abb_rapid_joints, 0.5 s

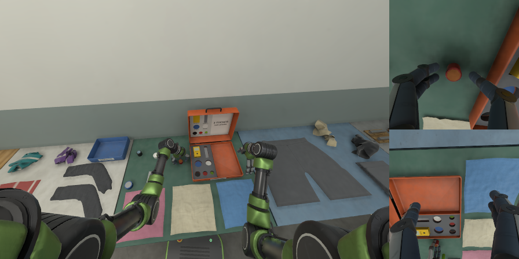R joints 12 2 119 15 -84 160, 508 -280 183, 0 0 -100, -98 -21 0, 126, tips 0 -75 146, 12 74 147, -12 74 147. L joints -3 15 75 39 -79 104, 576 124 27, 0 0 -100, 24 -97 0, 56, tips 0 37 145, 12 -35 147, -12 -36 147. Torso joints 716. Base. Camera 113 3 900, 67 3 -74, 4 -100 0
T_ROB_R: MoveAbsJ [11.7,2.0,118.9,15.0,-83.6,159.9], vmax, fine, tool0;
T_ROB_R: g_MoveTo 126.1;
T_ROB_R: Set_thumb [0.0,-74.9,145.6];
T_ROB_R: Set_index [11.5,73.6,146.7];
T_ROB_R: Set_middle [-11.5,73.6,146.7];
T_ROB_L: MoveAbsJ [-3.4,15.1,75.4,38.5,-79.1,103.8], vmax, fine, tool0;
T_ROB_L: g_MoveTo 55.8;
T_ROB_L: Set_thumb [0.0,37.1,145.0];
T_ROB_L: Set_index [11.5,-35.4,146.6];
T_ROB_L: Set_middle [-11.5,-36.2,146.9];
Set_torso [716.1];
Set_base [0.0,0.0,0.0];

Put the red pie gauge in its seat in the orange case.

T_ROB_L: g_MoveTo 23.7;
T_ROB_L: Set_thumb [0.0,20.2,145.8];
T_ROB_L: Set_index [11.5,-19.4,146.7];
T_ROB_L: Set_middle [-11.5,-19.0,147.1];
Set_base [-0.2,0.0,0.0];
